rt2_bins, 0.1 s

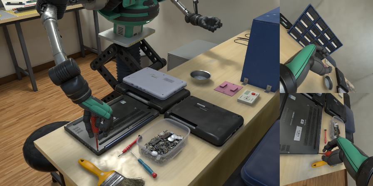R 325 -671 88, -5 -26 -97, 63 74 -23, 10, tips 16 33 124, 24 59 126, 6 57 125, -10 44 56, -22 42 51. L 363 211 207, 37 -93 -2, -93 -36 -3, 42, tips 15 -18 124, 23 -75 126, 6 -75 125, -10 -40 66, -21 -39 60. Base. Camera 765 -1092 584, -47 72 -51, 84 54 -2

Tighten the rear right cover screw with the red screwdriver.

0 128 128 128 128 128 128 253 128 128 128 128 128 128 128 128 128 128 128 128 128 128 128 128 128 128 128 128 128 143 128 128 128 128 128 128 128 128 128 128 128 128 128 128 128 128 128 128
